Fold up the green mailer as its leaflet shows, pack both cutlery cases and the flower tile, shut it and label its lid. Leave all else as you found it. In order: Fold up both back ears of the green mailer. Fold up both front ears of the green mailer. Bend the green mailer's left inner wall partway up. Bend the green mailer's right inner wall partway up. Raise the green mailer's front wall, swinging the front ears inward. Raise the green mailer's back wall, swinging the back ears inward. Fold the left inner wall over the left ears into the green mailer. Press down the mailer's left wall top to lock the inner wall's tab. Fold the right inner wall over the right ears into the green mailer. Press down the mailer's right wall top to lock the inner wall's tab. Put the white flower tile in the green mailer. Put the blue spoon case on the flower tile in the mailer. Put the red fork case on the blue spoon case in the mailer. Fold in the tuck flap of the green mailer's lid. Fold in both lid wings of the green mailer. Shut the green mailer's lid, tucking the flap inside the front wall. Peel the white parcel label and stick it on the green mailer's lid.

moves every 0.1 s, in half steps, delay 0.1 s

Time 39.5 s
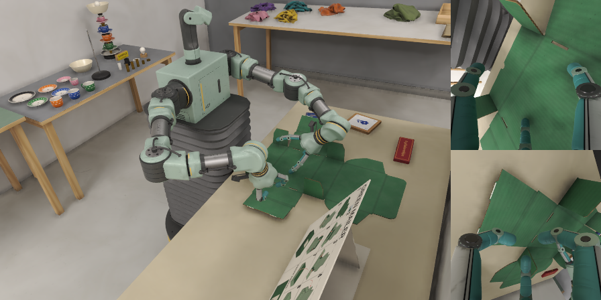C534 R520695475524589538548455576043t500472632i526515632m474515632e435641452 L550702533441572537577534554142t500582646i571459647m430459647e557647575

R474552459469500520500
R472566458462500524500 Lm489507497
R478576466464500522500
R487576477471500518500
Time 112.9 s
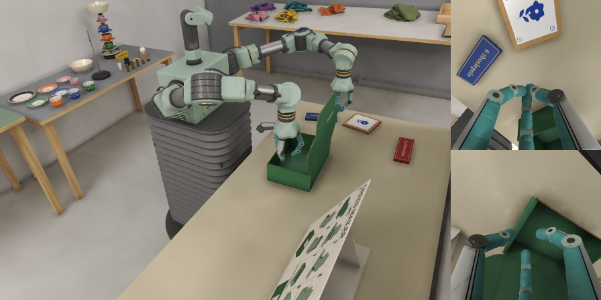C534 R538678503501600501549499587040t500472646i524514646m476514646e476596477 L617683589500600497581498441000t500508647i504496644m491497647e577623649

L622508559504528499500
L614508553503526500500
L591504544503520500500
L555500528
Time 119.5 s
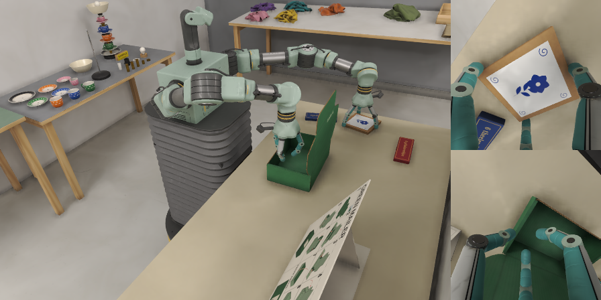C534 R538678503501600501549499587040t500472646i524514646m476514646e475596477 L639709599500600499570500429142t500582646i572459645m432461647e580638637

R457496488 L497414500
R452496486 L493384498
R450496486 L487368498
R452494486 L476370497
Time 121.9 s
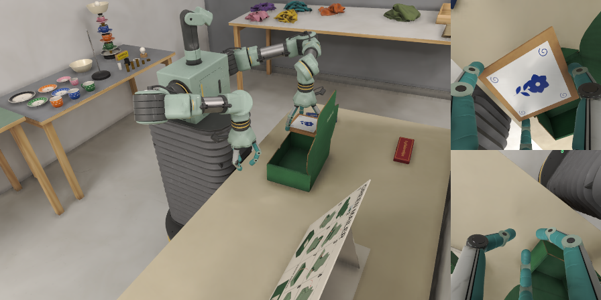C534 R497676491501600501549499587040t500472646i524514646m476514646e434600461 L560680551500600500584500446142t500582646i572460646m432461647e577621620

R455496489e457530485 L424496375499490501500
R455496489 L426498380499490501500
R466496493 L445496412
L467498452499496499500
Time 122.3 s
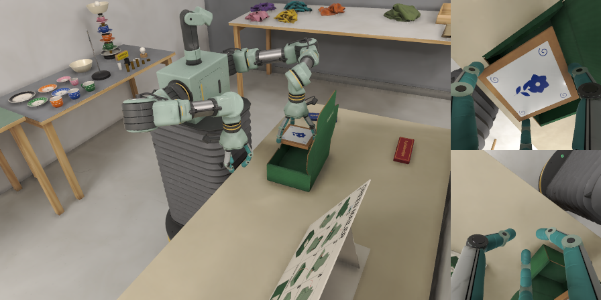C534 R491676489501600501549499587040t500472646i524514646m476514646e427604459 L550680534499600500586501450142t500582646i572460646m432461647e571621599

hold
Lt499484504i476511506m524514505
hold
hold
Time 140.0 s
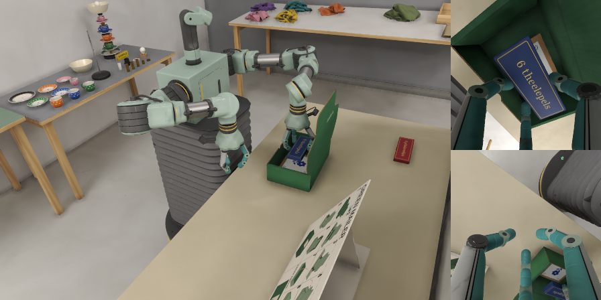C534 R489676489501600501549499587040t500472646i524514646m476514646e426604459 L553690527500600500587500451060t500552646i525484646m472484646e570629595

L497568503
L497554503
L498542504
L500526503
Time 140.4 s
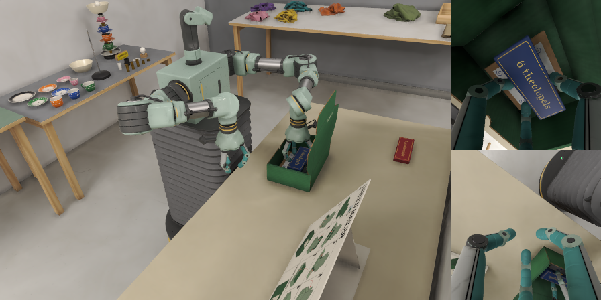C534 R489676489501600501549499587040t500472646i524514646m476514646e426604459 L552703527500600500587500450060t500552646i525484646m472484646e570636595

hold
hold
hold
Lt500488499i498508498m501504499
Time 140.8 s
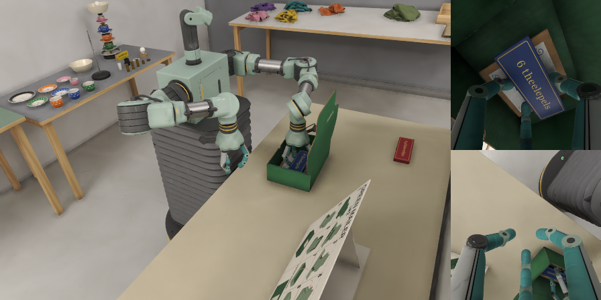C534 R489676489501600501549499587040t500472646i524514646m476514646e426604459 L553705527500600500587500451062t500553647i526483646m472483646e571637595

Lt500496500i500503500m500502500
Lt500501500i501500500m499500500
Lt500502500i502499500m498499500
Lt500503500i503499500m496499500
Lt500503500i504498500m495498500
Lt500511500i520490500m481490501
Lt500512500i523488500m480489501
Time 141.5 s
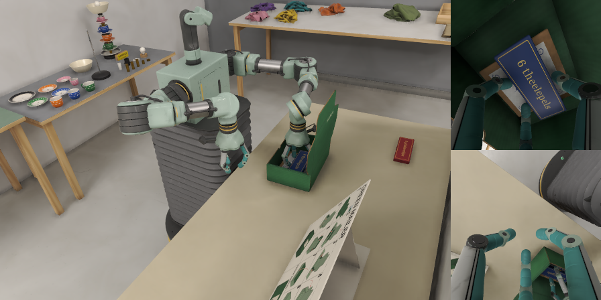C534 R489676489501600501549499587040t500472646i524514646m476514646e426604459 L553705527500600500587500451084t500561647i536477647m461478647e571637595

Lt500507500
Lt500499500i510495500
Lt500495500i504499500
Lt500494500m499499500
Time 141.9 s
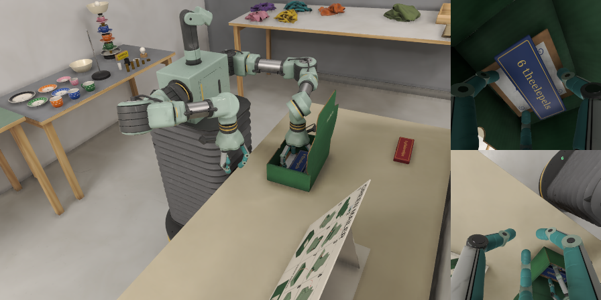C534 R489676489501600501549499587040t500472646i524514646m476514646e426604459 L553705527500600500587500451104t500563647i550470647m449471647e571637595

L500494503
L500472503
L500446503t500499500
L500410503
L501388507
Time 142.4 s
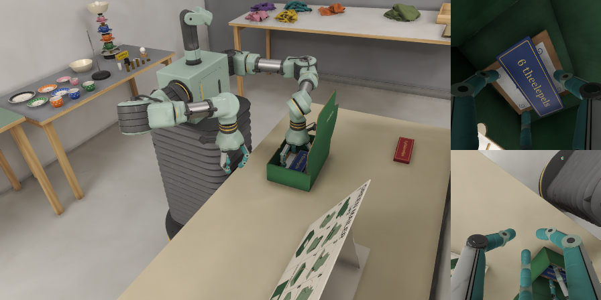C534 R489676489501600501549499587040t500472646i524514646m476514646e426604459 L553699527500600500587500450102t500559647i551471647m449471647e571633595

L509388527500494500500
L517406555500488500500
L530438589500482500500
L540466618500476500500
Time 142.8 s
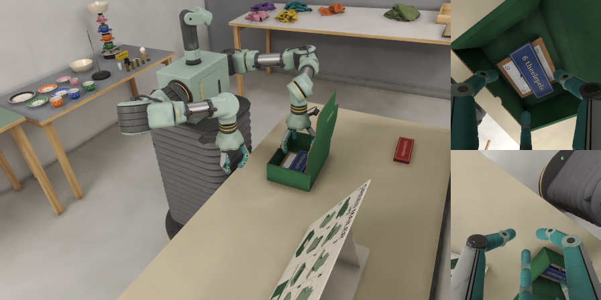C534 R489676488501600501549499587040t500472646i524514646m476514646e426604459 L555683533500600500589499455102t500559647i551471647m449471647e572623602

L547486635500472500500
L550492644500470500500
L550494644501470501500
L550494644501470501500
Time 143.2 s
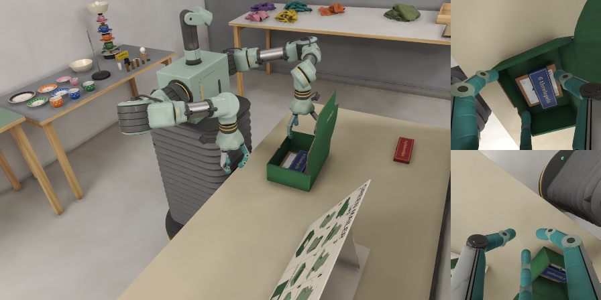C534 R489676489501600501549499587040t500472646i524514646m476514646e426604459 L563681555501600499595499469102t500559647i551471647m449471647e578622624

L549494642501472501500
L550494644500472500500
L550494644500472500500
L550494644500470500500
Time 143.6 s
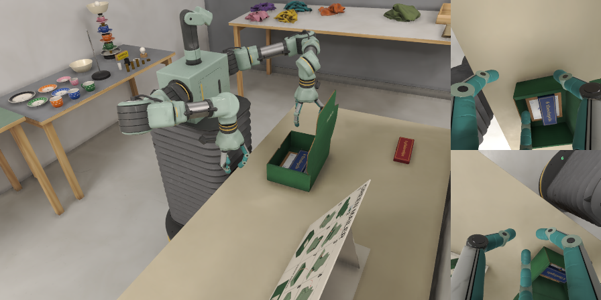C534 R489676489501600501549499587040t500472646i524514646m476514646e426604459 L570681574500600499598500483102t500559647i551471647m449471647e577623648

L549496642501470501500
L549494642500470500500
L549494642501470499500
L549494642501470499500
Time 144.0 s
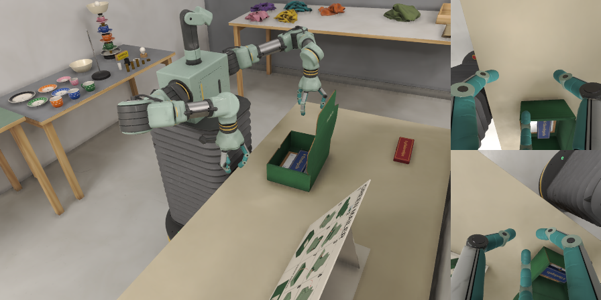C534 R489676489501600501549499587040t500472646i524514646m476514646e426604459 L579680600500600499600500501102t500559647i551471647m449471647e571625670

L549494642503470500500
L550494641501470501500
L550494641500472500500
L550494641501472499500
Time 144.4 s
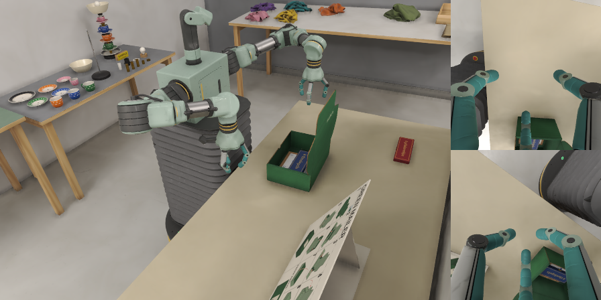C534 R489676489501600501549499587040t500472646i524514646m476514646e426604459 L586680619500600499599500516102t500559647i551471647m449471647e562628687

L549494642501470499500
L549494642501470499500
L547494641501470499500
L549492640501470499500
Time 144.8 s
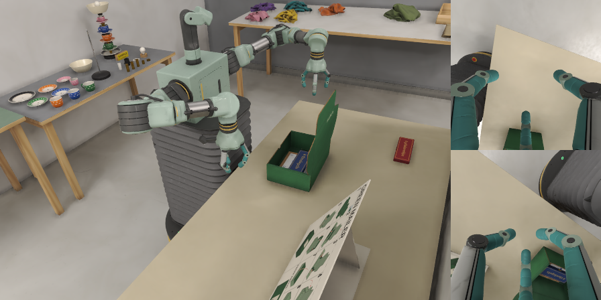C534 R489676489501600501549499587040t500472646i524514646m476514646e426604459 L595679642500600499595500531102t500559647i551471647m449471647e553632699

L549492640501470499500
L546494634500472500500
L532494598500480500500
L516496556
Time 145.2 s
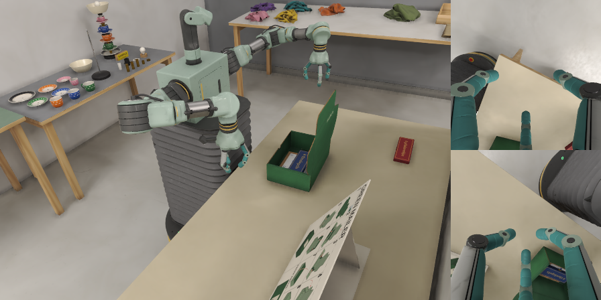C534 R489676489501600501549499587040t500472646i524514646m476514646e426604459 L603678664500600499589500546102t500559647i551471647m449471647e547635705

hold
hold
hold
hold
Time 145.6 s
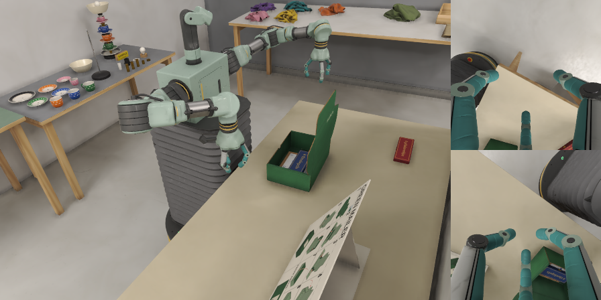C534 R489676489501600501549499587040t500472646i524514646m476514646e426604459 L604678668500600499587500549102t500559647i551471647m449471647e546635705

hold
hold
L497496497
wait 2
L496496498
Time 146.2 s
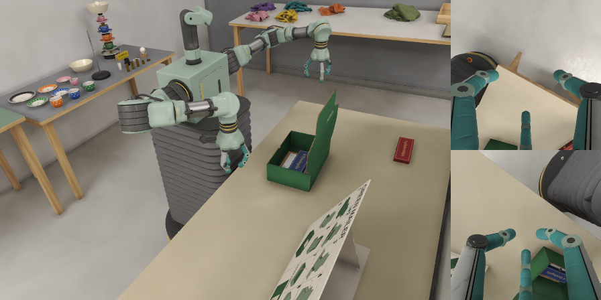C534 R489676489501600501549499587040t500472646i524514646m476514646e426604459 L604678668500600499587500549102t500559647i551471647m449471647e546635705

L496496498
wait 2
B499501498
B498504491
B495509481
B493515471
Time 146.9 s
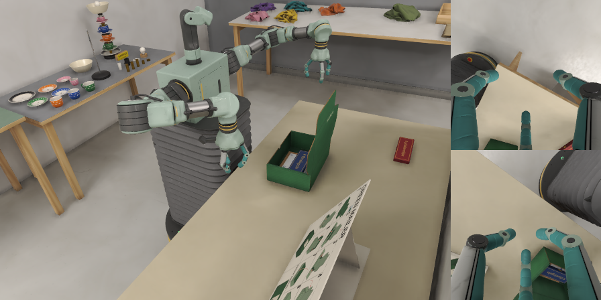C534 R488676489501600501550499586040t500472646i524514646m476514646e423604461 L605678666500600499588500547102t500559647i551471647m449471647e549635705

B490521461
L498498504500500500500 B488526451
B486530442
B485534435
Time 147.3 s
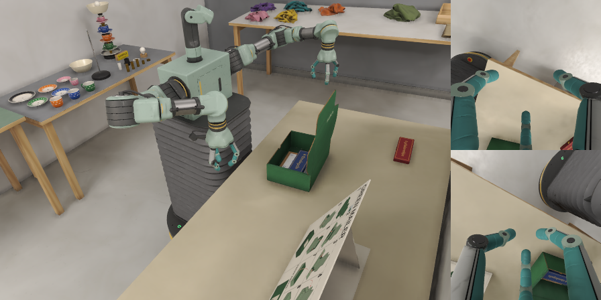C534 R477676495501600501560499580040t500472646i524514646m476514646e408604476 L614678658500600499593500537102t500559647i551471647m449471647e564635702

B484537428
B483540422
B482543417
B481545414
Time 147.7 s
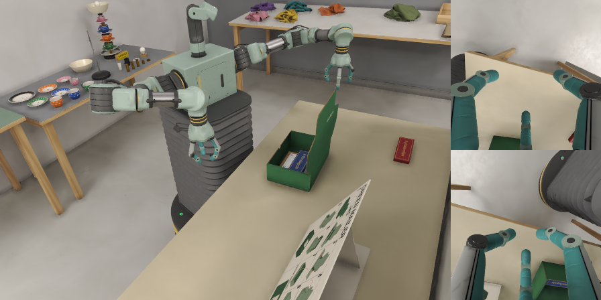C534 R460676508501600501575499566040t500472646i524514646m476514646e388604504 L626678639500600500598500518102t500559647i551471647m449471647e587635692

B481546412
B481546411
B481546411
B481545413
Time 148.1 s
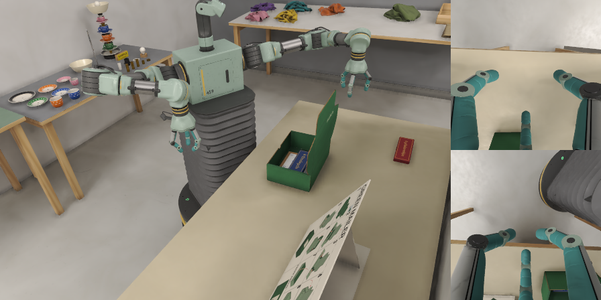C534 R443676527501600500589499546040t500472646i524514646m476514646e372604541 L636678615500600500600500493102t500559647i551471647m449471647e611635675

B481544416
B482541421
B483538426
B485535433
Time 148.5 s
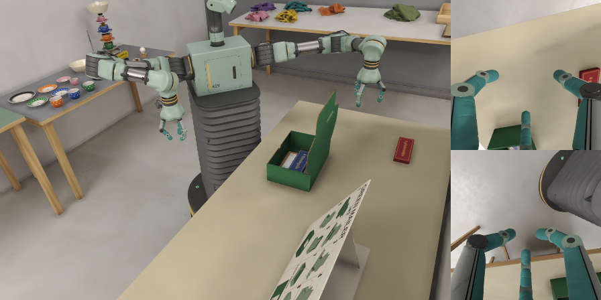C534 R431676552501600500597499523040t500472646i524514646m476514646e366604577 L640678587500600500595500468102t500559647i551471647m449471647e629635655

B486531440
B488527448
B490522457
B492517467
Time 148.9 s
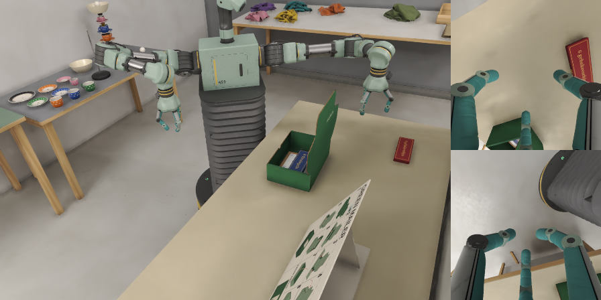C534 R427676565501600500600499509040t500472646i524514646m476514646e366604602 L639678572500600500590500456102t500559647i551471647m449471647e638635639

B494511477
B497506488
hold
hold
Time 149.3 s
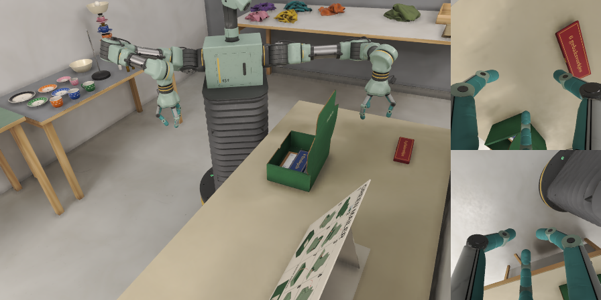C534 R426676571501600500600499503040t500472646i524514646m476514646e367604609 L638678566500600500587500451102t500559647i551471647m449471647e640635635

hold
hold
hold
L530504473t500502500i502499500m498499500
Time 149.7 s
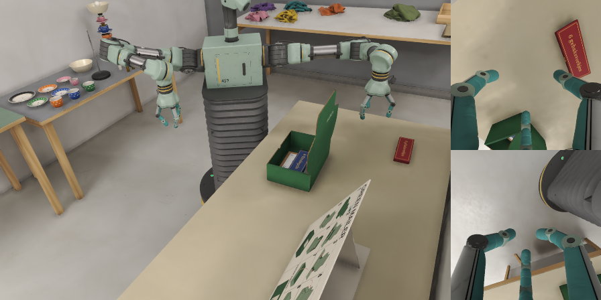C534 R426676571501600500600499503040t500472646i524514646m476514646e367604609 L638678566500600500587500451102t500559647i551471647m449471647e640635635

L558512442
L585520412
L592524405
L588522409
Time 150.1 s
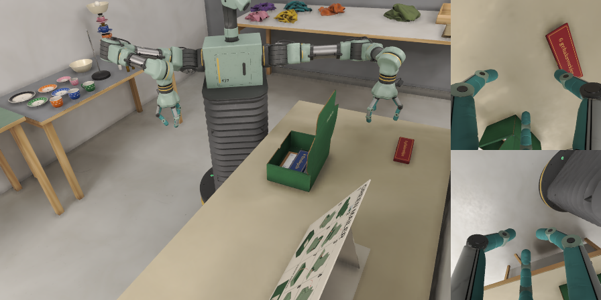C534 R426676571501600500600499503040t500472646i524514646m476514646e367604609 L647681557499600500587501451105t500561647i552470647m448470647e638632624

L580518419500502497500
L567514434
L543508458
L522502480
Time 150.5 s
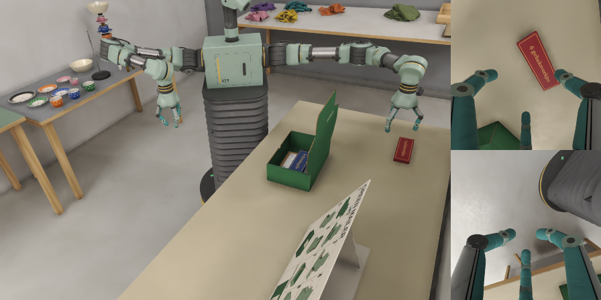C534 R426676571501600500600499503040t500472646i524514646m476514646e367604609 L660684544499600501587501450106t500561647i552470647m448470647e631630607

hold
hold
hold
L501542499
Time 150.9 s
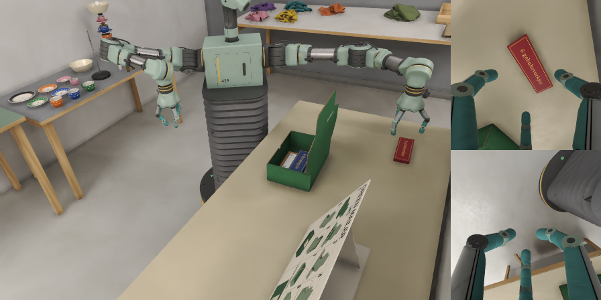C534 R426676571501600500600499503040t500472646i524514646m476514646e367604609 L662685543500600500587500450106t500561647i552470647m448470647e630630605

L506584495
L507610496
L506606497
L503588500
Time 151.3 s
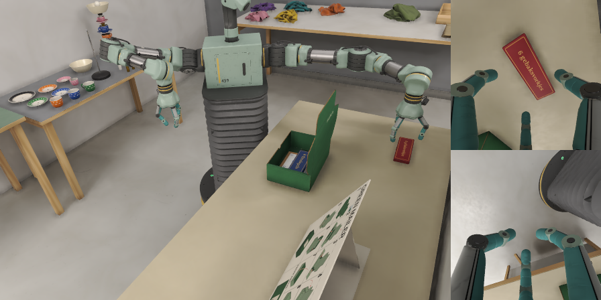C534 R426676571501600500600499503040t500472646i524514646m476514646e367604609 L663697542500600501587501450106t500561647i552470647m448470647e629637603

L500572503
L499544501497500500500
L497522503
hold
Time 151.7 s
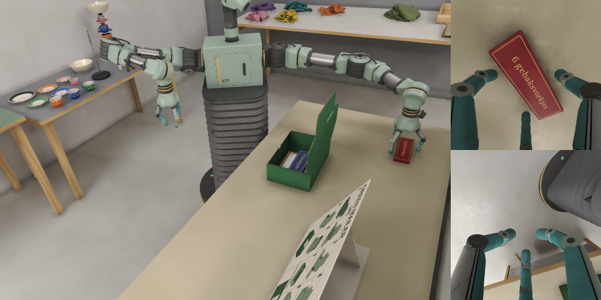C534 R426676571501600500600499503040t500472646i524514646m476514646e367604609 L663709541500600500587500450106t500561647i552470647m448470647e629642603

hold
hold
Lt500494500i496502500m503502500
Lt500493500m504502500
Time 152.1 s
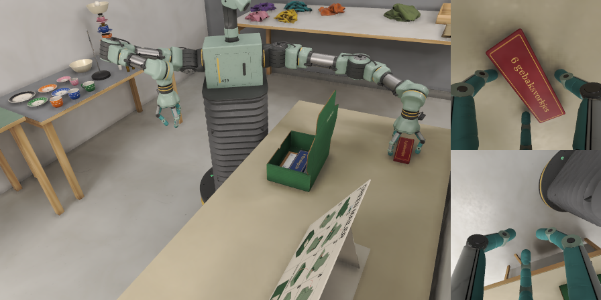C534 R426676571501600500600499503040t500472646i524514646m476514646e367604609 L663709541500600500587500450104t500560647i552470647m448470647e629642603

Li496502500m504502500
Lt500498500i496502500m504502500
Li496502500m504502500
Lt500499500i496503500m504502500
Lt500498500i496503500m504502500
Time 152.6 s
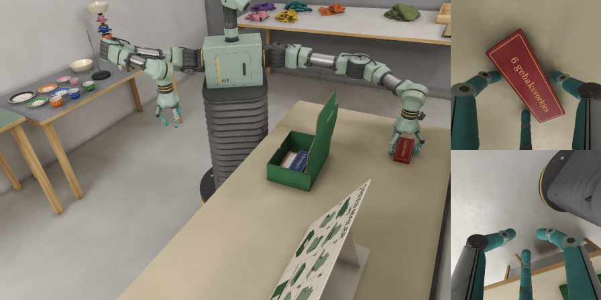C534 R426676571501600500600499503040t500472646i524514646m476514646e367604609 L663709541500600500587500450093t500555647i546473647m453473647e629642603

L499496501t500497500i496503500m504503500
Lt500496500i496502500m504503500
Lt500496500i495502500m504503500
Lt500495500i496502500m504502500
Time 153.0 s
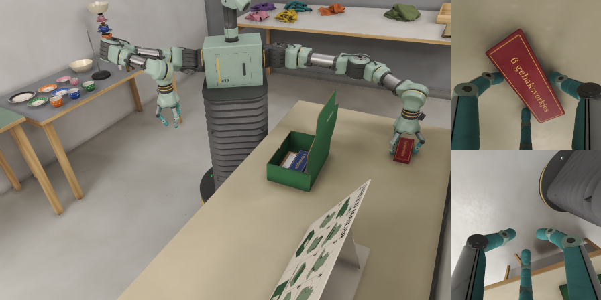C534 R426676571501600500600499503040t500472646i524514646m476514646e367604609 L663709541500600500587500450082t500551647i542476647m458476647e629642603

Lt500495500i496503500m504502500
Lt500499500i496503500m504502500
Lt500501500i496503500m500501500
Li496503500m499500500
Lt500496499i497502499m504503499
Lt500490499i493505498m510506498
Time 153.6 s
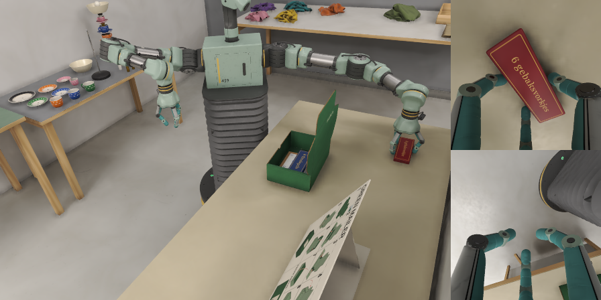C534 R426676571501600500600499503040t500472646i524514646m476514646e367604609 L663709541500600500587500450077t500550647i537478647m460477647e629642603

Lt500485498i488508497m515509497
hold
Lt500484498i489510498m509509498
Li493510498m506510498
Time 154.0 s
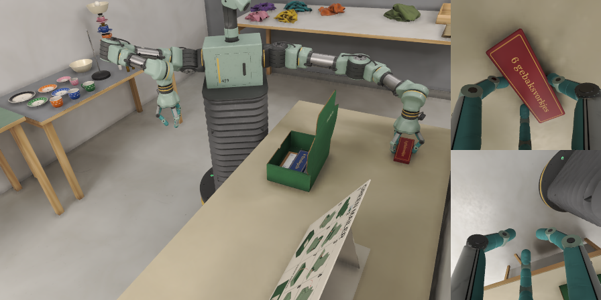C534 R426676571501600500600499503040t500472646i524514646m476514646e367604609 L663709541500600500587500450065t500548646i531479646m469479646e629642603

Lt500486498m505510498
Li495511498m504511498
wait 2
L497474503i497511498m504511498
L497448503
L497410503
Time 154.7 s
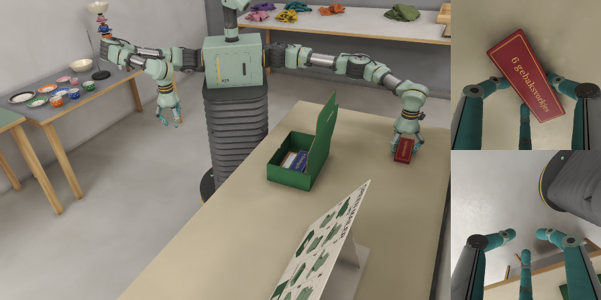C534 R426676571501600500600499503040t500472646i524514646m476514646e367604609 L663708541500600500587500450065t500548647i531480646m469480646e629641603

L497382503i498511498m502511498
L493362504
L484356504500504500500
L463360507500508500500
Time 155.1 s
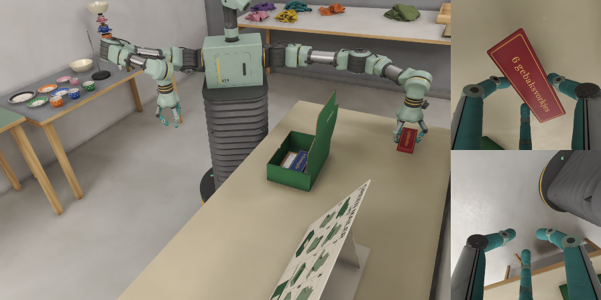C534 R426676571501600500600499503040t500472646i524514646m476514646e367604609 L663688541500600499587500450065t500549647i531481646m469481646e630632604

L443366509500514500500
L423372511501518499500
L413376512501520499500
L407380511501520499500
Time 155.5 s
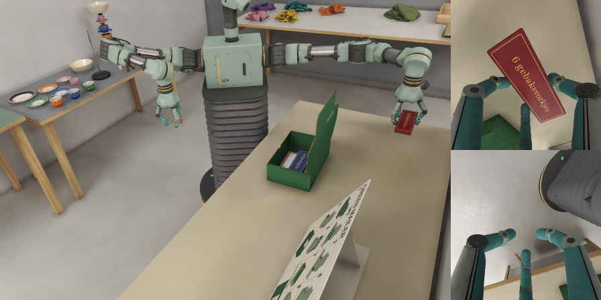C534 R426676571501600500600499503040t500472646i524514646m476514646e367604609 L653667542500600500582500443065t500549647i531481646m469481646e631623608

L407380511500522500500
L407380511501522501500
L407380511501522501500
L406380513501522501500e470418497
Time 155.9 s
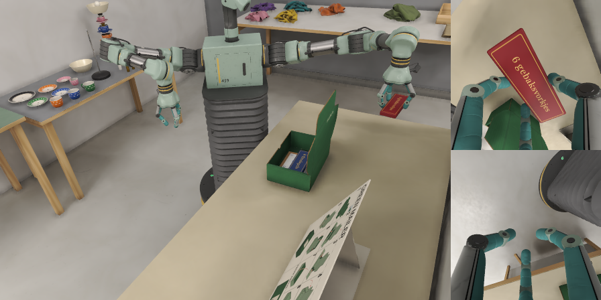C534 R426676571501600500600499503040t500472646i524514646m476514646e367604609 L640651544500600500576500434065t500549647i531481646m469481646e629614610

L405380511500522500500e465414497
L406380513500522500500
L406384513500520500500
L397400512500520500500
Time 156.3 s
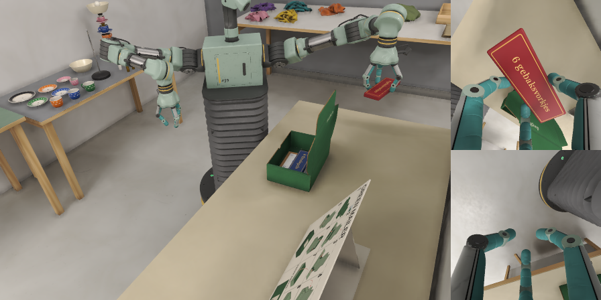C534 R426676571501600500600499503040t500472646i524514646m476514646e367604609 L624631545500600500566500425065t500549647i531481646m469481646e624600610

L388420513500522500500
L373450515500522500500e471460492
L362474518500522500500
L355490519500522500500
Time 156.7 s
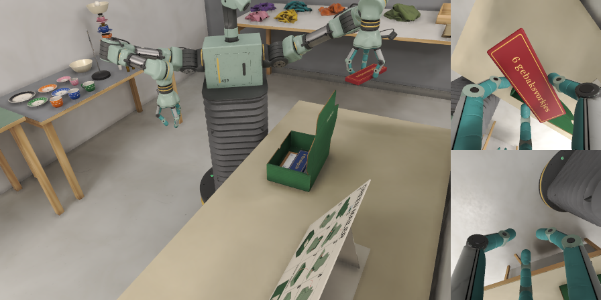C534 R426676571501600500600499503040t500472646i524514646m476514646e367604609 L608621547500600500558500418065t500549647i531481646m469481646e619593609

L353496517501522501500e474488472
L351496517501522501500
L352496516500520503500
L351496517499522501500
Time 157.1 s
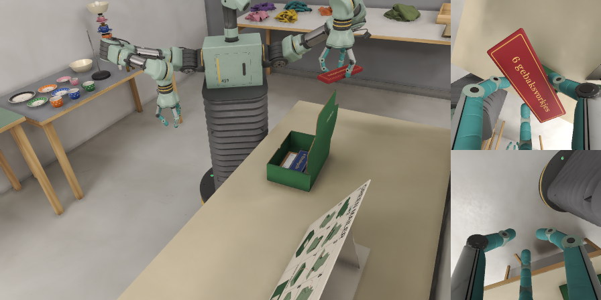C534 R426676571501600500600499503040t500472646i524514646m476514646e367604609 L585621549501600500548500412065t500549647i531481646m469481646e614591604

L353498517499522501500
L356506517500522500500
L362520518501520501500
L373546515501520501500
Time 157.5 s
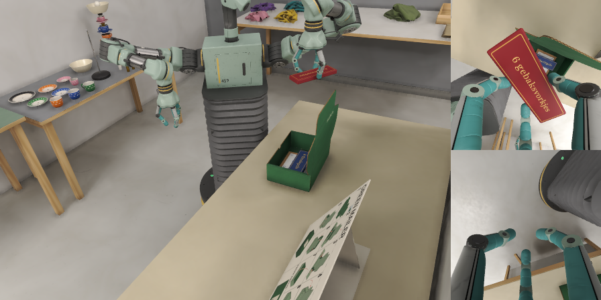C534 R426676571501600500600499503040t500472646i524514646m476514646e367604609 L559622552501600500536500407065t500549647i531481646m469481646e607590595

L388572513500522503500
L397592512500522503500m501510499
L404604514500522503500
L404608514500522503500
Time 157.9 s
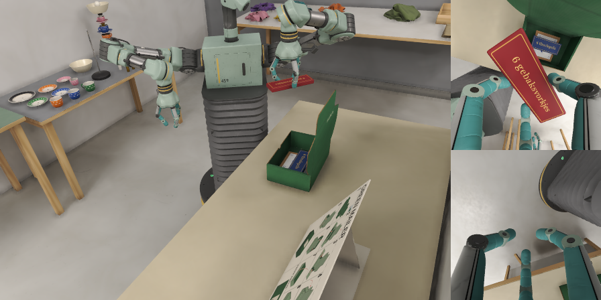C534 R426676571501600500600499503040t500472646i524514646m476514646e367604609 L541635553500600500524500403065t500549647i531481646m468481646e600598583

L404608514500522500500
L404608514500522500500
L405608511500522500500
L406610513500522503500
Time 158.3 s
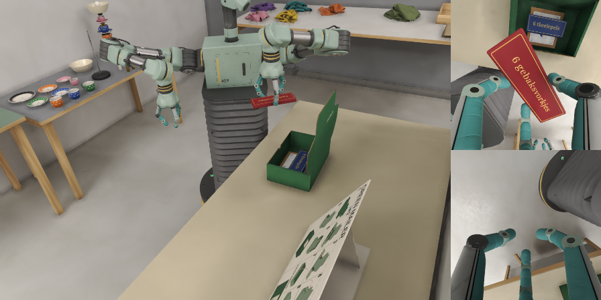C534 R426676571501600500600499503040t500472646i524514646m476514646e367604609 L528650555501600500514500401065t500549647i531481646m468481646e592608572

L406610513500522503500
L406610513500520503500
L410602511499520501500
L434574511
